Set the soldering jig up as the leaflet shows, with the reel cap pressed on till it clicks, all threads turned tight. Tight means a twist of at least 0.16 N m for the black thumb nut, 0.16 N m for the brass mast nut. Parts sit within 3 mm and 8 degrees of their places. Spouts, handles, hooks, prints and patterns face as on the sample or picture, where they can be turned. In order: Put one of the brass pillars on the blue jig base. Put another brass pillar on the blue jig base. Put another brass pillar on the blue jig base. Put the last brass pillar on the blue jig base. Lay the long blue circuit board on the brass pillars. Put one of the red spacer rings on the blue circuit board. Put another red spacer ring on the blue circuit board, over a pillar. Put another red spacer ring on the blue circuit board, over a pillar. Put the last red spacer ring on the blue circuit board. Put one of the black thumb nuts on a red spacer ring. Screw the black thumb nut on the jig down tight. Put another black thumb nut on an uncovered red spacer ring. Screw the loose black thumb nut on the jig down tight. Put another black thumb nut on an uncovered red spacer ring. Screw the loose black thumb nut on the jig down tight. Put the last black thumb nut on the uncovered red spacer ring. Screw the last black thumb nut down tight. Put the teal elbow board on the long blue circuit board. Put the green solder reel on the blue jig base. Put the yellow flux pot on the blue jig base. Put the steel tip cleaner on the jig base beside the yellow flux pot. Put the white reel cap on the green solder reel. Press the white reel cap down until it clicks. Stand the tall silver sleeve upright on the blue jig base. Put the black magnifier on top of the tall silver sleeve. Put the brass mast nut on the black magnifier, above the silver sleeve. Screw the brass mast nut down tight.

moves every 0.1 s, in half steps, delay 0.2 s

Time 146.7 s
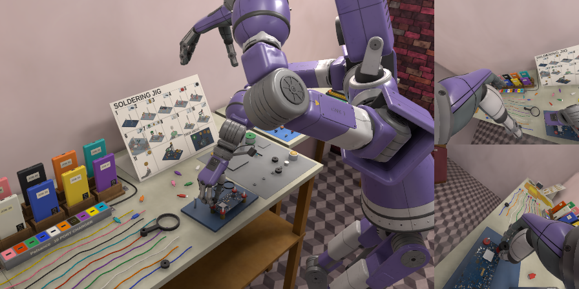C531 R502702503500600500435500424018t516529625i524563626m506561624r490543556e550632585 L499582489500600500598500482096t515512623i521394624m504394625r487393622e530578423

R500504500
Rt500510497i498492497m500499499
hold
Rt500508498i499494498
Rt500503500i500498500m500500501
Rt500499500i501501500
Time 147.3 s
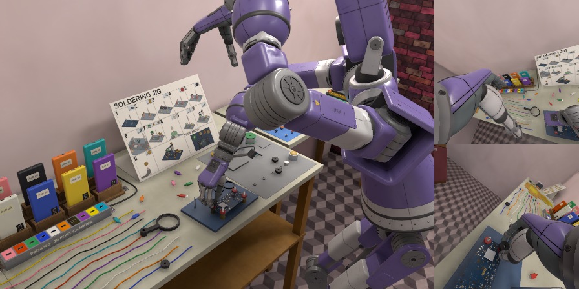C531 R502704503500600500435500424020t515528625i524564626m506561625r490543556e550632585 L499582489500600500598500482096t515512623i521394624m504394625r487393622e530578423

Rt501499500i500501500m500501500
Rt501498500i500502500m500502500
R500500500t500498500i500502500m500503500
Rt500495500i500507500m500506500r500499502
Rt499493500i500509500m500509501r500499505
Ri500507500m500508501r500499505
Rm500506501r500499505
Rr500499505
